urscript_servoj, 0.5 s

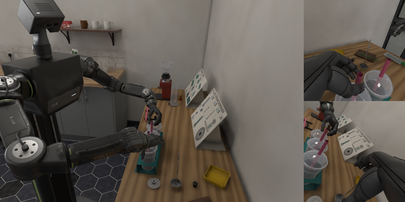R joints 68 32 -79 85 101 -41 -31, 555 6 264, 0 28 -96, 34 90 27, 81, tips 13 -12 103, 18 87 105, 3 91 105, -11 91 102, -23 88 86. L joints -5 51 -1 104 92 -50 9, 462 264 222, -5 -74 -67, -100 8 -1, 18, tips 13 -24 105, 20 -55 105, 5 -54 105, -8 -34 55, -18 -33 50. Torso joints 928. Base. Camera 786 -600 808, -32 84 -43, 93 37 2
servoj([1.1910, 0.5522, -1.3835, 1.4755, 1.7587, -0.7073, -0.5373]) # right
rq_move(0) # right
set_thumb([0.013, -0.012, 0.103]) # right
set_index([0.018, 0.087, 0.105]) # right
set_middle([0.003, 0.091, 0.105]) # right
set_ring([-0.011, 0.091, 0.102]) # right
set_little([-0.023, 0.088, 0.086]) # right
servoj([-0.0841, 0.8860, -0.0199, 1.8235, 1.6112, -0.8717, 0.1610]) # left
rq_move(198) # left
set_thumb([0.013, -0.024, 0.105]) # left
set_index([0.020, -0.055, 0.105]) # left
set_middle([0.005, -0.054, 0.105]) # left
set_ring([-0.008, -0.034, 0.055]) # left
set_little([-0.018, -0.033, 0.050]) # left
set_torso([0.928])
set_base([0.000, 0.000, 0.0000])

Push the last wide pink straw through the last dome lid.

servoj([1.1913, 0.5529, -1.3839, 1.4770, 1.7579, -0.7069, -0.5360]) # right
set_thumb([0.012, -0.012, 0.102]) # right
set_index([0.018, 0.089, 0.104]) # right
set_middle([0.003, 0.090, 0.105]) # right
set_little([-0.023, 0.089, 0.085]) # right
servoj([-0.2409, 1.0459, 0.1729, 1.8719, 1.6136, -0.9229, 0.2051]) # left
set_middle([0.005, -0.055, 0.105]) # left
set_little([-0.017, -0.033, 0.050]) # left
